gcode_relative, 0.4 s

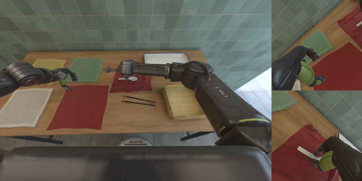R 544 59 47, 1 -1 -100, 100 2 1, 3, tips 15 33 125, 16 58 126, 6 45 63, -10 43 56, -22 42 51. L 422 356 140, 0 0 -100, -100 0 0, 55, tips 15 -12 124, 24 -82 125, 7 -82 125, -10 -40 66, -21 -39 60. Base. Head 0 57. Camera 93 3 586, 54 0 -84, 0 -100 0

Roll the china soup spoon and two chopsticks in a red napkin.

T1 G91 G1 X-0.1 Y-1.0 Z-4.2 A0.0 B0.0 C0.0 S0.0
T2 G91 G1 X0.0 Y0.0 Z0.0 A0.0 B0.0 C0.0 S54.5
